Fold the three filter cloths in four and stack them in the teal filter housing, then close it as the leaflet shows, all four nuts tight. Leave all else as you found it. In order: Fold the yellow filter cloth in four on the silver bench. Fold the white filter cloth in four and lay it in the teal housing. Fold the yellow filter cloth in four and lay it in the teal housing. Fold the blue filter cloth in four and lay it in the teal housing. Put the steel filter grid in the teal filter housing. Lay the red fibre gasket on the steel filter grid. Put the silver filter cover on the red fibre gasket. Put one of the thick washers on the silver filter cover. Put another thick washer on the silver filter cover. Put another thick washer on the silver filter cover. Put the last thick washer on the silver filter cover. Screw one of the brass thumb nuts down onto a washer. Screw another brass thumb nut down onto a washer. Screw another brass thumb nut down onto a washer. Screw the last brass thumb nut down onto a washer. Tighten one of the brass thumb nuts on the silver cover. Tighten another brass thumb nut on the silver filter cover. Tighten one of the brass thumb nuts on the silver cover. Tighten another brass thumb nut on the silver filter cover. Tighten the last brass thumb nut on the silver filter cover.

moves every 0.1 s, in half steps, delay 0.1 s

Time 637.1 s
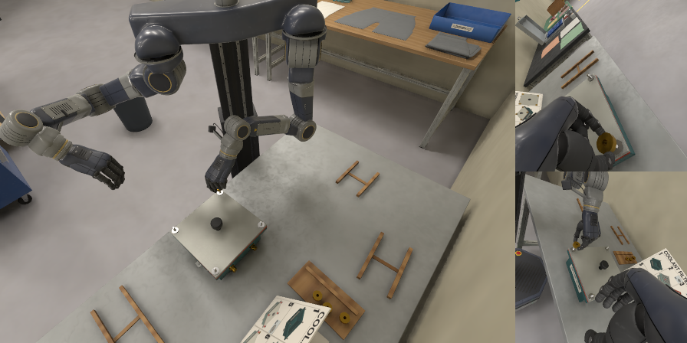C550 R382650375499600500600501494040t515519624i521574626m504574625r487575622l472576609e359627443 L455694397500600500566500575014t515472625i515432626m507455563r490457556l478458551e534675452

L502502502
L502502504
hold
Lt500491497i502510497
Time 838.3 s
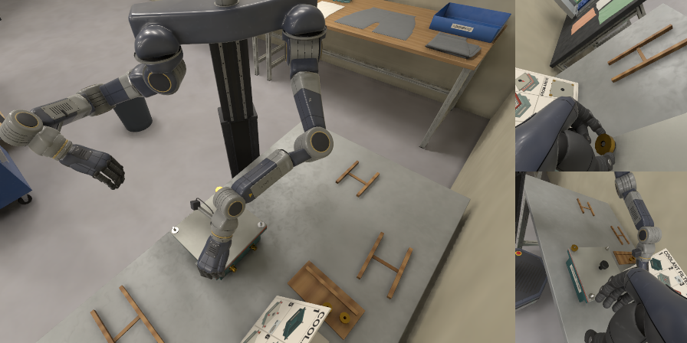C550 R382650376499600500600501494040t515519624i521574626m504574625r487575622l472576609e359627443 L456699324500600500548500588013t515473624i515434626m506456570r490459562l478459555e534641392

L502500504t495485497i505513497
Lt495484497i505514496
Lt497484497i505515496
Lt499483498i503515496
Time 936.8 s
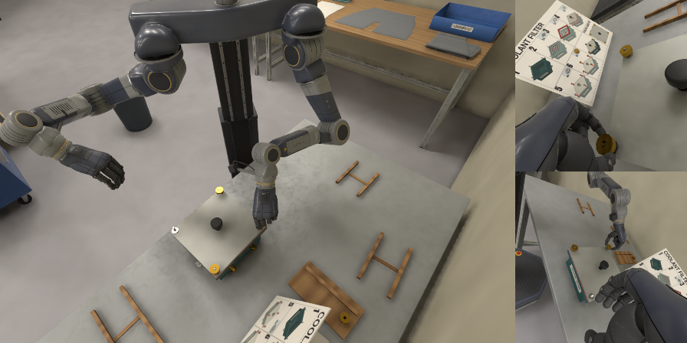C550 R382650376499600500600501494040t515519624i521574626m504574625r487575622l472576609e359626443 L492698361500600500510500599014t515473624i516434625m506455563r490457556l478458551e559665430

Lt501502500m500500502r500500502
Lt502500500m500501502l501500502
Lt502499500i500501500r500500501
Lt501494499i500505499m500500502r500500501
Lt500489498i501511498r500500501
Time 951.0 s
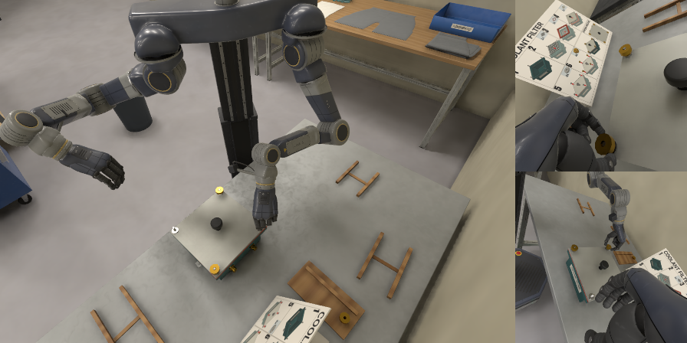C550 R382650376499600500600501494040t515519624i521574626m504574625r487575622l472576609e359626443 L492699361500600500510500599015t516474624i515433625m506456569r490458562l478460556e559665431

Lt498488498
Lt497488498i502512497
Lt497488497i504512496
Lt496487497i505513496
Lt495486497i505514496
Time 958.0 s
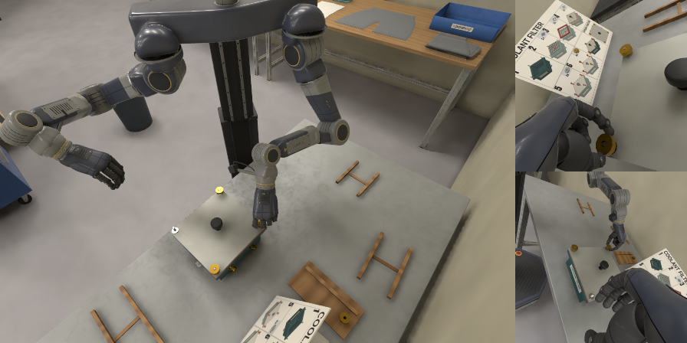C550 R382650376499600500600501494040t515519624i521574626m504574625r487575622l472576609e359626443 L492698361500600500510500600004t500467624i530440625m506456569r490458562l478460556e559665430

Lt502505500i499495500
Lt509508500i491492500
Lt516509500i485492500
Lt516506499i485495499
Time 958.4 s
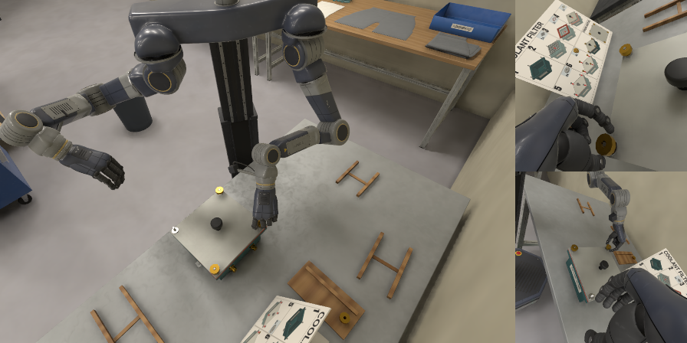C550 R382650375499600500600501494040t515519624i521574626m504574625r487575622l472576609e359626443 L492699361500600500510500599011t501471625i529435625m506456569r490458562l478460556e559665431

Lt510500499i491501499
Lt504492498i497508498
Lt501487498i501513498
Lt498487498i502513498
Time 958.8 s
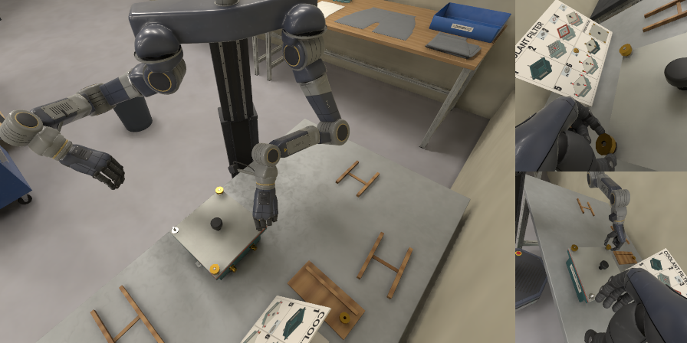C550 R382650376499600500600501494040t515519624i521574626m504574625r487575622l472576609e359626443 L492699361500600500510500599016t516475624i515433624m506456569r490458562l478460556e559665431

hold
Lt497488498i503512497
Lt496487497i504512496
Lt495486497i505513496
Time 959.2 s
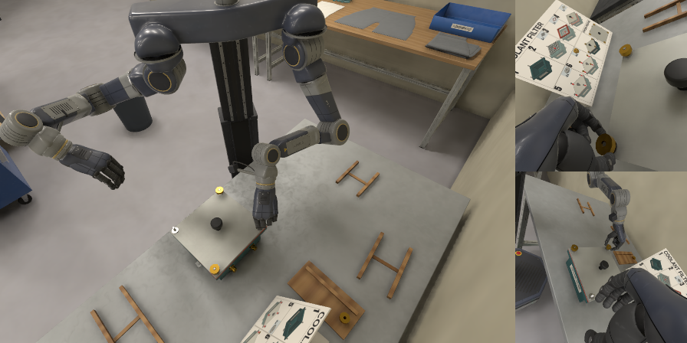C550 R382650376499600500600501494040t515519624i521574626m504574625r487575622l472576609e359626443 L492698361500600500510500599013t515473624i516435625m506456569r490458562l478460556e559665430

Lt496485497i505513496
Lt497484497i504514496
Lt498483498i502515497
Li500515497
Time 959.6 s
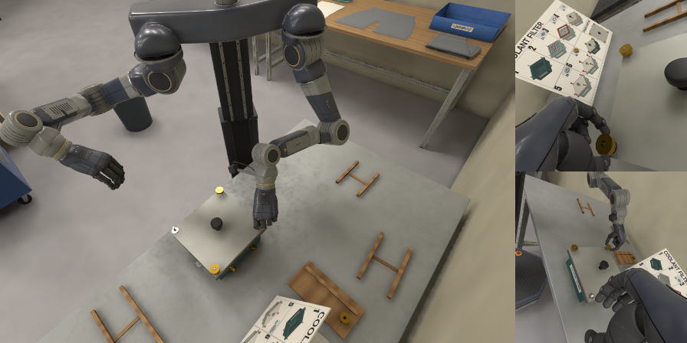C550 R382650376499600500600501494040t515519624i521574626m504574625r487575622l472576609e359626443 L492699361500600500510500600010t507471624i525437625m506456569r490458562l478460556e559665430

Lt496496500i503503500
Lt496500500i504500500
Lt495501500i504498500
Lt499503500i501496500
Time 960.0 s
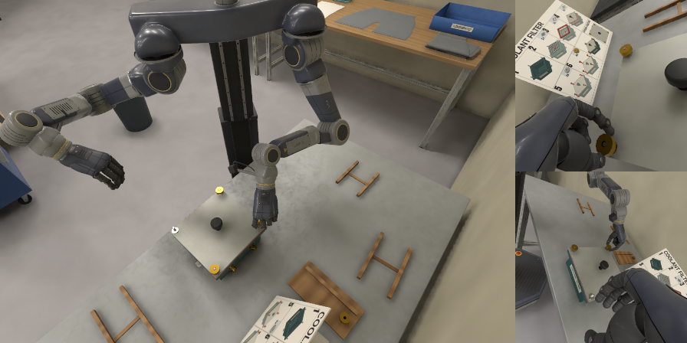C550 R382650375499600500600501494040t515519624i521574626m504574625r487575622l472576609e359626443 L492699361500600500510500600005t500468624i531440625m506456569r490458562l478460556e559665430

Lt506507500i495493500
Lt514509500i487492500
Lt517507499i484494499
Lt512502499i488499499
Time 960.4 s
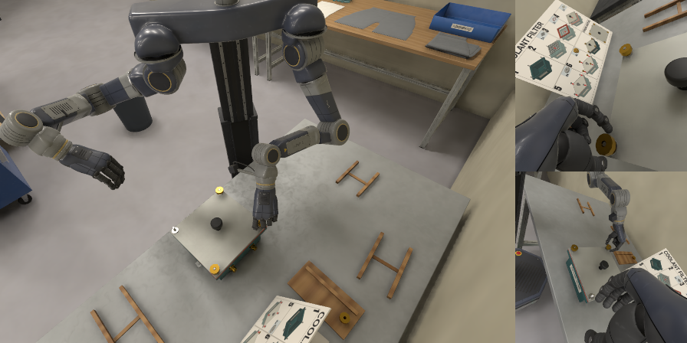C550 R382650376499600500600501494040t515519624i521574626m504574625r487575622l472576609e359626443 L492699361500600500510500599015t505474625i526433626m506456569r490458562l478460556e559665431

Lt506495499i495506499
Lt502489498i500512498
Lt501486498i502514498
Lt498488497i502512497
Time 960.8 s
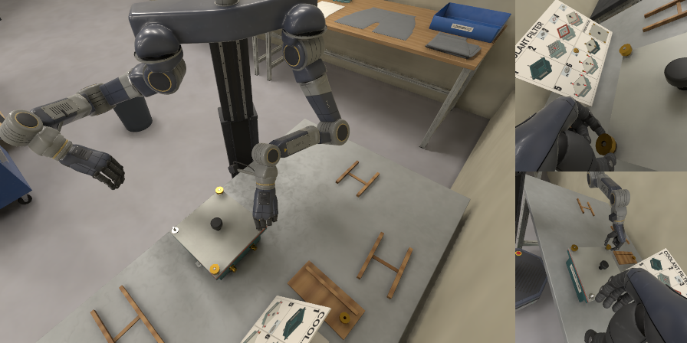C550 R382650376499600500600501494040t515519624i521574626m504574625r487575622l472576609e359626443 L492699361500600500510500599014t516474624i515434625m506456569r490458562l478460556e559665431

hold
Lt497488497i504512496
Lt496487497i505512496
Lt495485497i505513496
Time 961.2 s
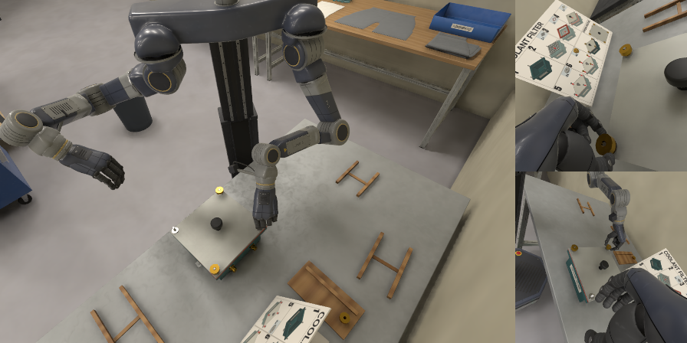C550 R382650376499600500600501494040t515519624i521574626m504574625r487575622l472576609e359626443 L492699361500600500510500599013t514473624i517435625m506456569r490458562l478460556e559665431

Lt496484498i504514497
Lt497483498i503514497
Lt499483498i501515497
Li499514496
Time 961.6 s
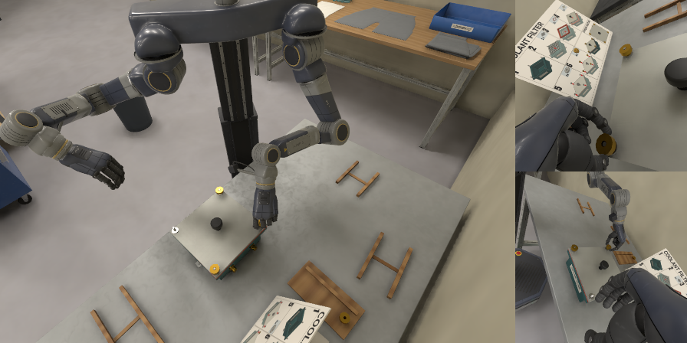C550 R382650376499600500600501494040t515519624i521574626m504574625r487575622l472576609e359626443 L492698361500600500510500600008t504469624i527438625m506456569r490458562l478460556e559665431

Lt496498500i503502500
Lt495501500i504498500
Lt497503500
Lt503506500i498494500
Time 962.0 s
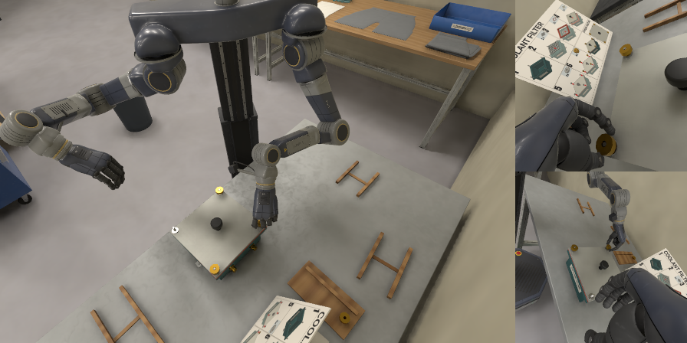C550 R382650375499600500600501494040t515519624i521574626m504574625r487575622l472576609e359626443 L492699361500600500510500600005t498468624i532439625m506456569r490458562l478460556e559665430

Lt511509500i490492500
Lt516508500i484492500
Lt515504499i486496499
Lt509498499i492503499
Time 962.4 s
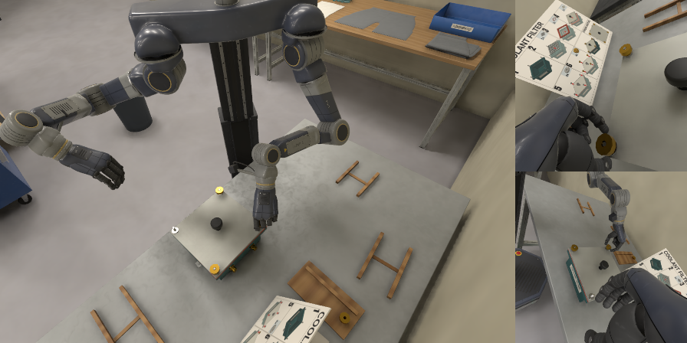C550 R382650376499600500600501494040t515519624i521574626m504574625r487575622l472576609e359626443 L492699361500600500510500599017t508475624i523431626m506456569r490458562l478460556e559665431

Lt504491498i499510498
Lt501487498i501514498
Lt498487498i502513497
hold
Lt497488497i503512496
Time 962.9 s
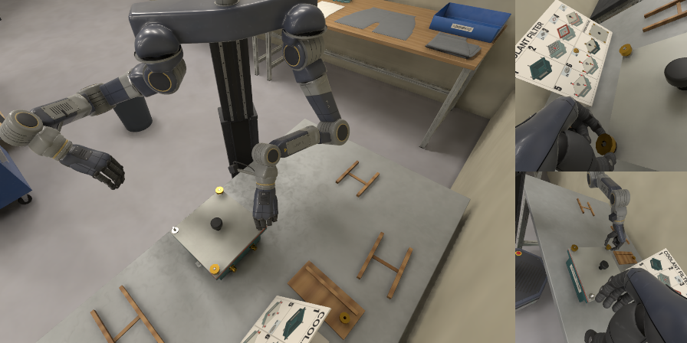C550 R382650376499600500600501494040t515519624i521574626m504574625r487575622l472576609e359626443 L492699361500600500510500599014t516473624i515434625m506456569r490458562l478460556e559665431

Lt496487497i504512496
Lt495486497i505513496
L502500502t495485497i505514496
Lt497484498i505514497
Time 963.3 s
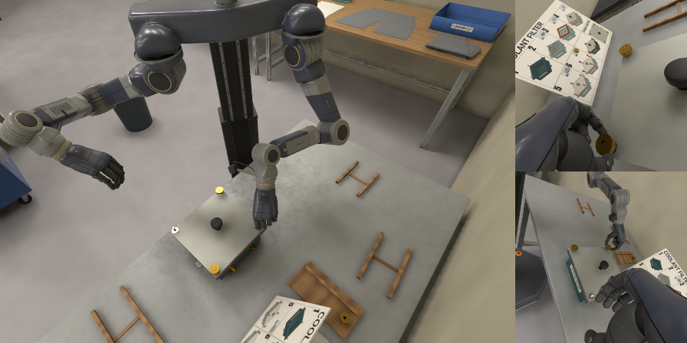C550 R382650376499600500600501494040t515519624i521574626m504574625r487575622l472576609e359626443 L492699361500600500510500599013t511473624i519435625m506456569r490458562l478460556e559665430

Lt498483498i503515497
Li500514497
Lt496496500i503503500
Lt496500500i504499500
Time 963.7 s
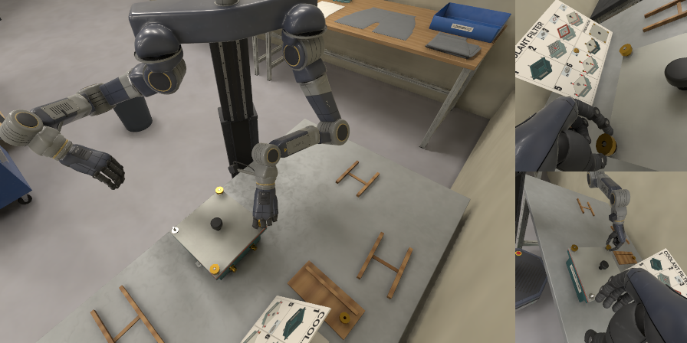C550 R382650376499600500600501494040t515519624i521574626m504574625r487575622l472576609e359626443 L492699361500600500510500600005t502467624i529440625m506456569r490458562l478460556e559665430

Lt496502500i504498500
Lt500504500i500495500
Lt507508500i493492500
Lt515509500i486492500
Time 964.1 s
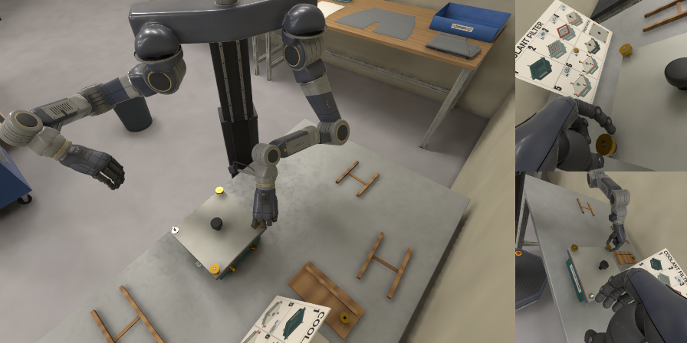C550 R382650375499600500600501494040t515519624i521574626m504574625r487575622l472576609e359626443 L492699361500600500510500599006t498468624i533439625m506456569r490458562l478460556e559665431

Lt517507500i484495500
Lt512501499i490500499
Lt505493498i496507498
Lt502487498i501513498
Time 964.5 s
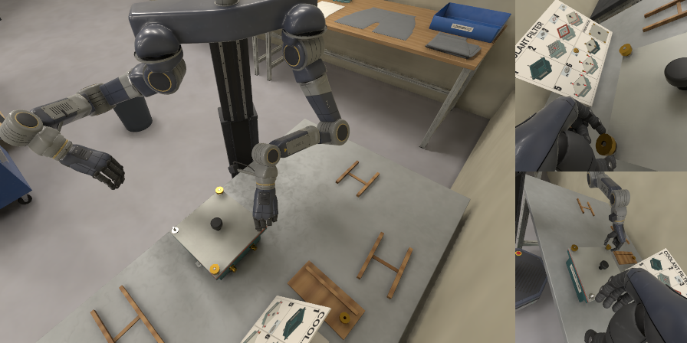C550 R382650376499600500600501494040t515519624i521574626m504574625r487575622l472576609e359626443 L492699361500600500510500599019t516477624i516430625m506456569r490458562l478460556e559665431

Lt500486498i501513498
Lt498488498
Lt497488497i503512497
Lt496487497i504512496
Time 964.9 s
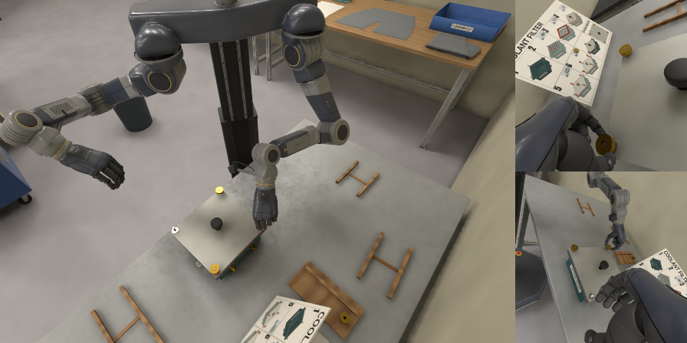C550 R382650376499600500600501494040t515519624i521574626m504574625r487575622l472576609e359626443 L492699361500600500510500599013t515473624i515434625m506456569r490458562l478460556e559665431

Lt495486497i505513496
Lt495485497i505513496
Lt496484497i505514496
Lt498483498i503514497
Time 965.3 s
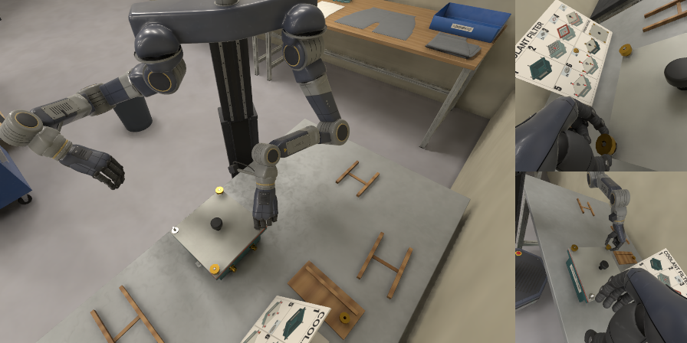C550 R382650376499600500600501494040t515519624i521574626m504574625r487575622l472576609e359626443 L492699361500600500510500600011t508472624i523436625m506456569r490458562l478460556e559665431

Lt500483498i501514497
Li498514497
Lt496499500i504501500
Lt495502500i504498500
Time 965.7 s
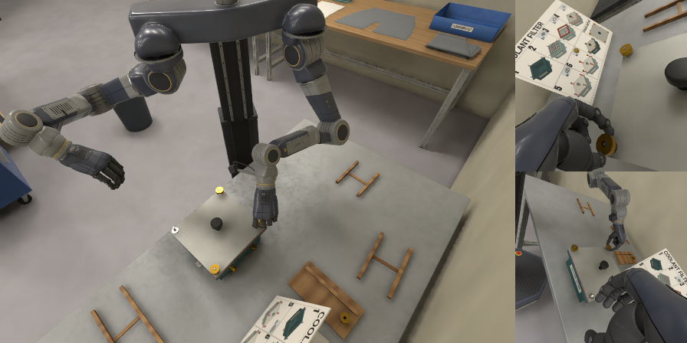C550 R382650376499600500600501494040t515519624i521574626m504574625r487575622l472576609e359626443 L492699361500600500510500600004t501467624i530441625m506456569r490458562l478460556e559665431

Lt497503500i502496500
Lt504507500i496493500
Lt512509500i488492500
Lt517508499i484493499
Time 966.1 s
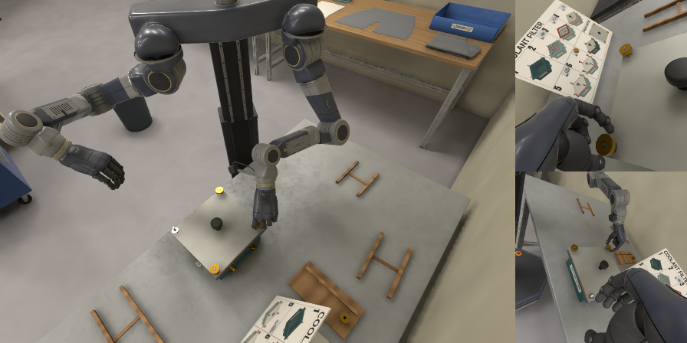C550 R382650375499600500600501494040t515519624i521574626m504574625r487575622l472576609e359626443 L492699361500600500510500599011t501472625i530435625m506456569r490458562l478460556e559665431

Lt514503499i487497499
Lt508496499i494504499
Lt503489498i499511498
Lt501486498i502514498
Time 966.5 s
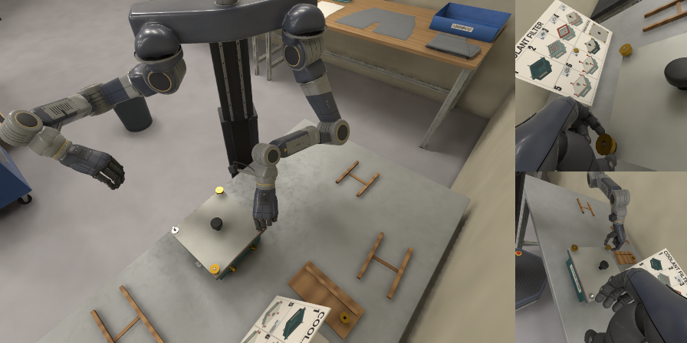C550 R382650376499600500600501494040t515519624i521574626m504574625r487575622l472576609e359626443 L492699361500600500510500599016t516475624i515432624m506456569r490458562l478460556e559665431

Lt498488498i502512498
L502500502t497488497i502512497
Lt496487497i503512496
Lt496487497i505513496
Lt495486497i505513496
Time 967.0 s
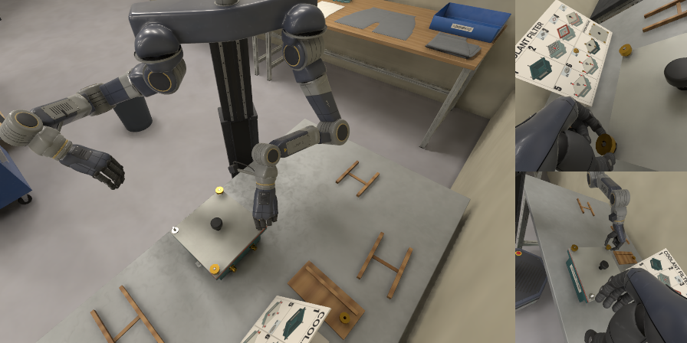C550 R382650376499600500600501494040t515519624i521574626m504574625r487575622l472576609e359626443 L492699361500600500510500599013t515473624i516435625m506456569r490458562l478460556e559665431

Lt496484498i505514497
Lt497483498i503514497
Lt499483498i502515497
Li499514496
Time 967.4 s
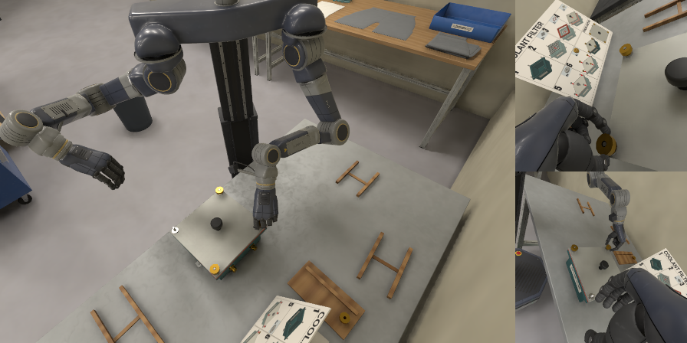C550 R382650376499600500600501494040t515519624i521574626m504574625r487575622l472576609e359626443 L492699361500600500510500600010t507471624i525437625m506456569r490458562l478460556e559665431

Lt496498500i503502500
Lt495501500i504499500
Lt496502500i504498500
Lt502505500i499495500
